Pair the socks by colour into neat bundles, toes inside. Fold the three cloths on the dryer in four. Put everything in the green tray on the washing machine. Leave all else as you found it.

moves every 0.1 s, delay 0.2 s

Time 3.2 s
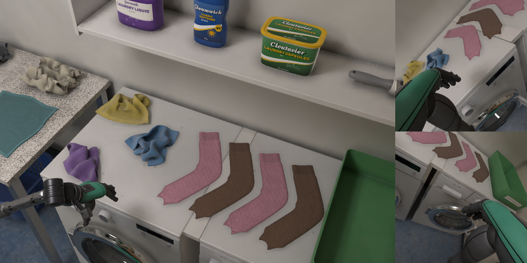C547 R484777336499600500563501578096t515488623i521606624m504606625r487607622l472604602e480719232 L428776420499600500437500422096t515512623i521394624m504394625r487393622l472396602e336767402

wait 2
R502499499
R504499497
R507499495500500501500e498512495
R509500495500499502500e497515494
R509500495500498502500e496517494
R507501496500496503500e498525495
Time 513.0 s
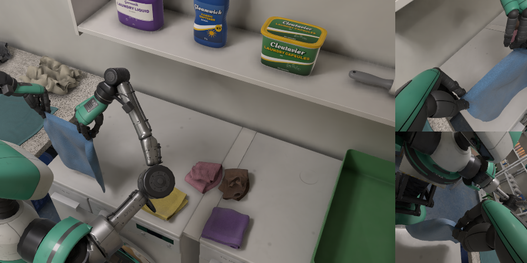C547 R419738466488599510419496442000t522546622i520561627m505545622r487547621l472549609e473740421 L377738489514598485428500431000t516457625i522443627m503454624r487453621l473451610e283742477

hold
hold
hold
hold
hold
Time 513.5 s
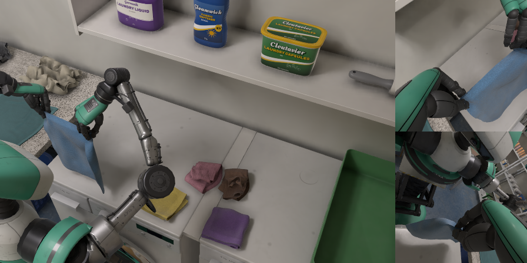C547 R419738466488599510419496442000t522546622i520561627m505545622r487547622l472549609e473740421 L377738489514598485428500431000t516457625i522443627m503454624r487453621l473451610e283742477

hold
hold
hold
R499504498500500499500 L498503497500501501500
R498509495 L497507494
R497515494500500498500 L496512491501500501500
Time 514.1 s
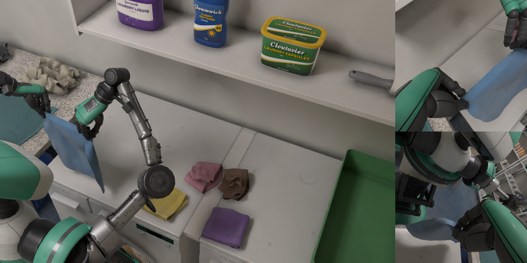C547 R419738466488599510419497442000t522546622i520561627m505545622r487547622l472549609e473740421 L377738489514598485428500431000t516457625i522443627m503454624r487453621l473451610e283742477

R497518495501500497500 L497514491502500501500
R499520499502500497500e506506495 L499516496502499502500
R502519504502500497500 L502516503502499502500
R506517513502501497500e501500499 L506515513502497502500
R510516520502502496500e499494500 L510514521502495502500
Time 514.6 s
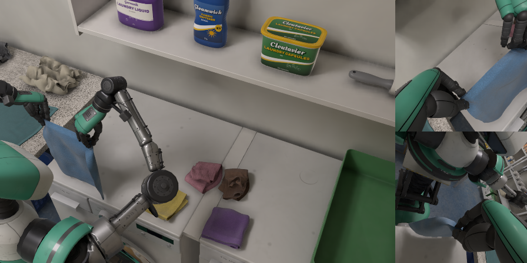C547 R419747465493599512418502442000t522546622i520561627m505545622r487547621l472549609e476744418 L376745487512599488428500430000t516457625i522443627m503454624r487453621l473451610e280744475

R512514524503503495500e498492500 L512513525501494502500
R512513524504503495500e497495502 L513512525502495502500
R511513523504503494500 L512512524502496502500
R511512523504503494500 L512511524502496502500e511499507
R511512523504503494500 L512511523502496502500e510498506
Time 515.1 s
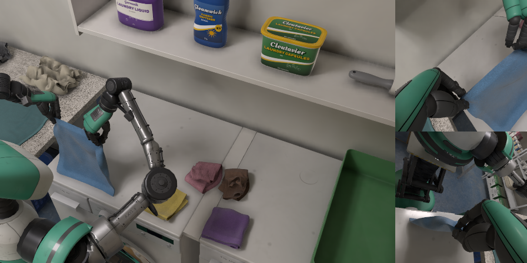C547 R424754475500599517417509446000t522546622i520561627m505545622r487547621l472549609e476742419 L381752497509599491433499425000t516457625i522443627m503454624r487453621l473451610e284745478

R511512522504503494500 L511511523502496502500e512501507
R510514520503503494500 L511512522502496501500e513503507
R510515520503503495500 L511514522502496501500
R510516520503504495500 L510516521502497501500
R510517520503504495500 L510517521501497501500
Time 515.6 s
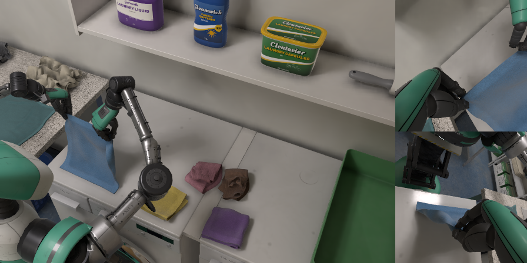C547 R429761487510597522415520450000t522546622i520561627m505545622r487547621l472549609e472741422 L386758509506600494439499421000t516457625i522443627m503455624r487453621l473451610e290745482

R510518519502504496500 L509518520501497501500
R509520518502504496500 L509518520501497501500
R508520517502504496500 L508519519501497501500
R508520516502505496500 L509519518502497501500
R508520515502505496500 L508520517502498502500
